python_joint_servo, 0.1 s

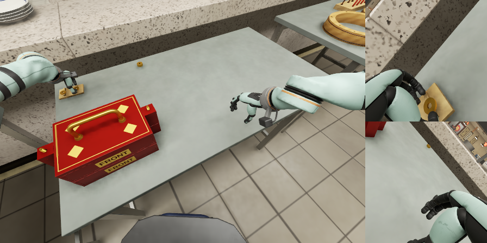R joints 116 77 -116 124 -133 36 -130, 511 -179 67, 0 0 -100, 85 53 0, 48, tips 13 9 105, 20 70 105, 5 69 105. L joints 73 73 -69 63 82 -54 59, 668 502 17, 0 0 -100, -90 -43 0, 21, tips 14 -16 91, 14 -62 92, 5 -37 62. Torso joints 154. Base. Camera 203 4 472, 55 3 -83, 4 -100 -1
right.servo_j([2.024, 1.346, -2.023, 2.156, -2.313, 0.635, -2.268])
right.gripper.move(0.048)
right.move_thumb(0.013, 0.009, 0.105)
right.move_index(0.020, 0.070, 0.105)
right.move_middle(0.005, 0.069, 0.105)
left.servo_j([1.271, 1.267, -1.196, 1.101, 1.435, -0.942, 1.029])
left.gripper.move(0.021)
left.move_thumb(0.014, -0.016, 0.091)
left.move_index(0.014, -0.062, 0.092)
left.move_middle(0.005, -0.037, 0.062)
torso.move(0.154)
base.move(0.000, 0.000, 0.000)

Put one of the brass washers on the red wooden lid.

right.move_index(0.020, 0.069, 0.105)
left.servo_j([1.267, 1.267, -1.197, 1.105, 1.428, -0.938, 1.035])
